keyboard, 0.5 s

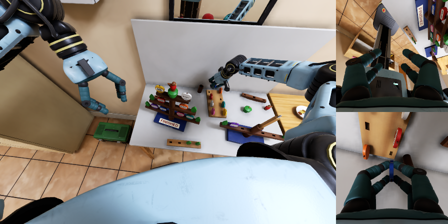R 303 549 522, -5 94 34, -98 1 -19, 1, tips 19 -9 130, 19 8 130, -19 8 130, -19 -10 130. L -164 271 190, 29 91 -31, 73 0 68, 43, tips 19 29 131, 19 -30 131, -19 -30 131, -19 29 131. Base. Head -14 60. Camera 661, 0 87 50, 100 0 0

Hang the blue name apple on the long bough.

R> d8 r67 s49 q43 x1
